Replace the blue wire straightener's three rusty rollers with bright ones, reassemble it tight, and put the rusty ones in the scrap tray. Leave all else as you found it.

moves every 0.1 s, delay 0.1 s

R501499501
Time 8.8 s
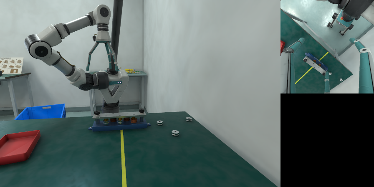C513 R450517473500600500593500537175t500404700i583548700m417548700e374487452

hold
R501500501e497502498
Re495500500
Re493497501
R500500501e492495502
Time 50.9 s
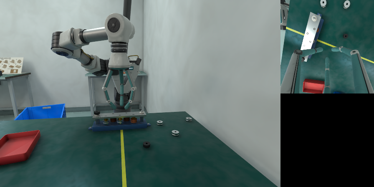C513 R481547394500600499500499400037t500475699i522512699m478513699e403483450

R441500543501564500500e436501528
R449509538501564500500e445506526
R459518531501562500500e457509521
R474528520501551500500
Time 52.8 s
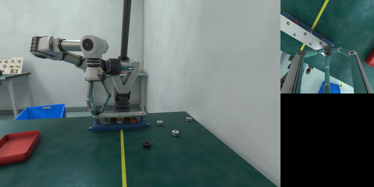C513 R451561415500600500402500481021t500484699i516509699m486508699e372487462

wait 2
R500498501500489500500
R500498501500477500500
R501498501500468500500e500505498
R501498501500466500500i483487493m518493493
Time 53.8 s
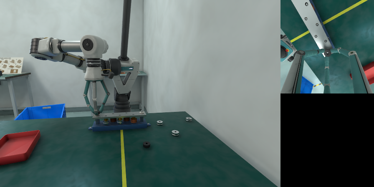C513 R451561415500600500428500430021t500484699i515510699m485507699e372489462

R501498501500446500500t500514495i484486493m520494493e500506498
R501498501500437499500
R501498501500430499500t500516495i481484492m522492492e499506498
R501498501500430500500t500518493i478483490m525490490
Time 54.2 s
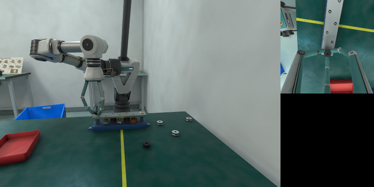C513 R451561415500600500485500401021t500484699i515510699m485508699e372491462

R502498501500450500500t500520493i476482489m527489489
R502499501500473500500
R502498501
Ri476481489m527490489
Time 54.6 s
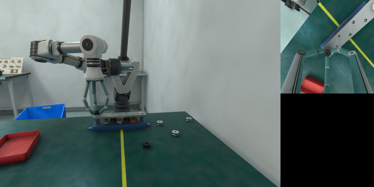C513 R451561415500600500539500408020t500484699i515510699m486508699e371492461

hold
hold
R502498502500476500500t500519493i478482489m526491490
R502498502500452500500t500518494i479483490m525492491e500506498
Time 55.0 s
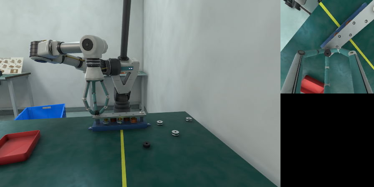C513 R451561415500600500541500409020t500484699i515509699m486508699e371493461

R502498502500434500500
R502498502500428500500t500517494i480483491m524492491e500506498
R502498502500427500500
R503498502500426500500t500516494m523493491e500506498
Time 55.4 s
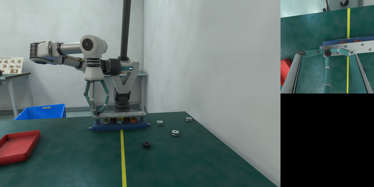C513 R451561415500600500592500462020t500484699i515509699m486508699e371494460

R502498503501426500500i480484491
R502498503501426500500e501505498
R502498503501426500500
R501498503500426500500
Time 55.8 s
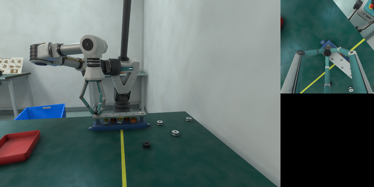C513 R451561414500600500593500536020t500484699i516509699m486508699e371496460

R501498503500426500500i480485491m522494492e499509498
R501498503500426500500
R500498503500426500500e500504499
R500498503500426500500
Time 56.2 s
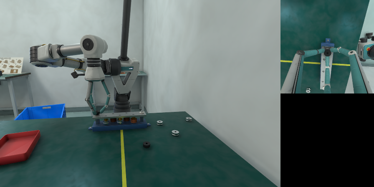C513 R451561415500600500531500595021t500484699i516508699m487508699e371499459

R500498503500426500500t500516495i479486491m520492492
R500498502500427500500e500508498
R500498502500427500500
R500498502500434500500t500512497i484489494m516494495
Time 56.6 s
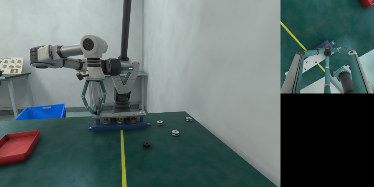C513 R452561415500600500438500579021t500484699i516509699m487508699e371500459

R500498502500475500500t500504499i495496498m505498498e499503500
R500498501500522500500t500499500i501500500m500501500
R500498501500557500500t500499500i501500500m499501500e500496501
R500499501500571500500t500499500i501501500m498501500
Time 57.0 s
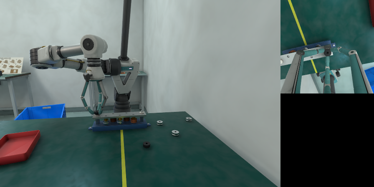C513 R451560415500600500424500565024t500482699i518509700m486509699e371501459

R500499501500575500500t500499500i501502500m498501500e500496501
R500499502500575500500t500497500i503503500m497501500
R500498501500575501500t500496499i502501500e501493501
R500498502500575501500t500498499
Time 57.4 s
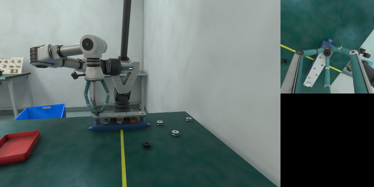C513 R451560415500600500502500600030t500479699i520511700m483511699e371500459

R501498501500575501500t500499500m499501500
R501498501499575500500i500501500m498501500e500497501
R501499501499575500500t500499501
R501499502500576500500e500493502
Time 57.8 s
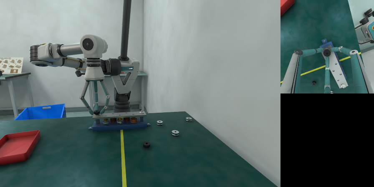C513 R451560415500600500579500561033t500477699i521512700m481512699e371498460

R501499502500576500500
R501499501500575500500
R500498501500575500500e500496501
R500498501500575500500
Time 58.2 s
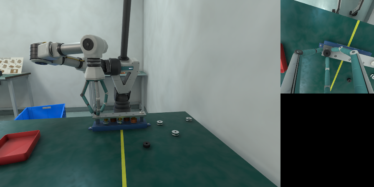C513 R451561415500600500597500476034t500476700i521512700m480512699e371496460

R501498501500575500500m499500501e501493501
R501499502500575500500
R500498501500576500500e501493502
R500498501500576500500
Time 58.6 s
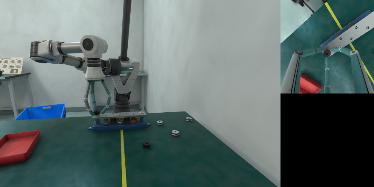C513 R451561415500600500542500409035t500476700i521512700m479512700e372493461

R500498501499575500500
R501499502500575500500e502494501
R501499501500575500500
R501498501500575500500t500503500i497498500m503498500
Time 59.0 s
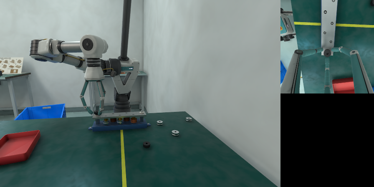C513 R451561415500600500455500411035t500476700i521512700m479512700e372491461

R500498501500575501500t500505500i495497500m505497500e502494501
R500499502500571501500t500505500m505497500
R500499502499551500500t500505500i495497500m505497500
R501499502499527500500t500505500i499500500m501499500
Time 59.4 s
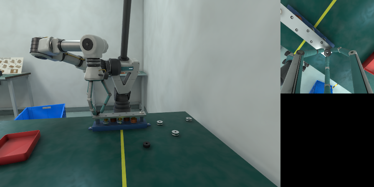C513 R451561415500600500403500476025t500482700i517510700m483510700e372488462

Rt500501500i497499499m502498499
Rt500507497i489495496m510494496
Rt500513495i481491493m518490493
R500498501t500517494i476488491m522487491
R500498501500486500500t500511496i483492494m515492494e500500500
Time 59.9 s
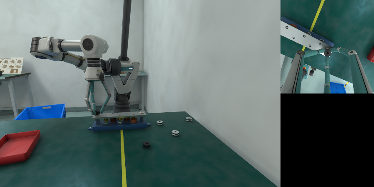C513 R451561415500600500400500490021t500484699i517508700m486508699e372488462

R500498501500463500500
R500498501500441500500e500505498
R500498501500430500500t500510497i484490494m516494494
R500498501500426500500
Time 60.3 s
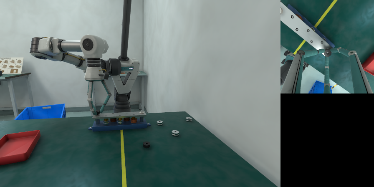C513 R451561415500600500410500457021t500484699i515510699m485507699e372489462

R501498501500425500500i485490494m517495494e500508497
R501498501500425500500
R501498501500425500500t500511497i485489494m519495494
R501498501500425500500t500513496i483488493m521494493e499508497
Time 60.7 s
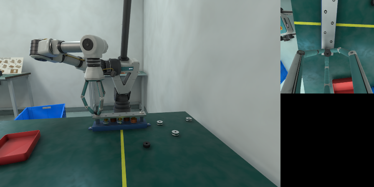C513 R451561415500600500476500403021t500484699i515509699m484507699e371491462

R501498501500424500500t500515495i481487492m523493492
R502498501500424500500i479487491m524492491
R502498501500424500500e502506497
R502498501501425500500i479486491
